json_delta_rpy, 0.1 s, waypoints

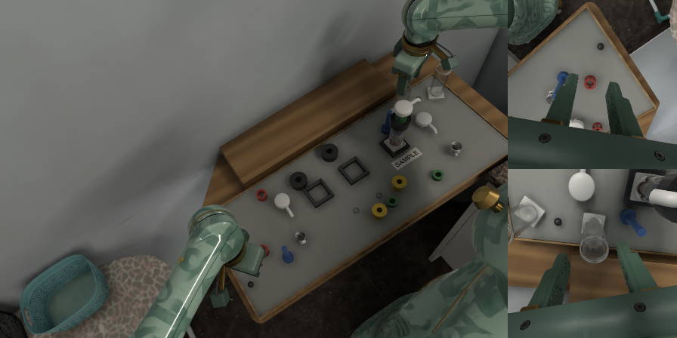R 539 -269 155, 1 1 -100, -34 94 1, 53. L 364 298 193, 0 0 -100, 77 63 0, 33. Base. Camera 113 248 978, 48 -9 -87, -50 -84 -19

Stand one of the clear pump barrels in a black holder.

{"right": {"position": {"x": 0.5, "y": 0.0, "z": -0.5}}, "left": {"position": {"x": 0.4, "y": 6.4, "z": -39.5}, "rotation": {"roll": 0.3, "pitch": -0.1, "yaw": -13.0}}, "base": {"forward": 0.1, "left": 0.0, "turn_left": 0.0}}
